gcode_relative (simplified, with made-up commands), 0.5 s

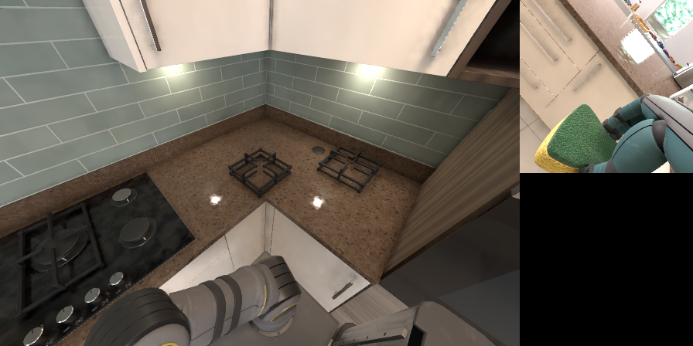R 15 598 110, 0 0 -100, -9 100 0, 32, tips 13 11 105, 18 56 106, 3 57 107. Base. Head -45 43. Camera -2 102 618, 52 -51 -68, -70 -71 0

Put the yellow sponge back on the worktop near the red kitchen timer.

G91 G1 X75.6 Y-83.1 Z1.0 A0.3 B0.0 C-15.3 S17.3
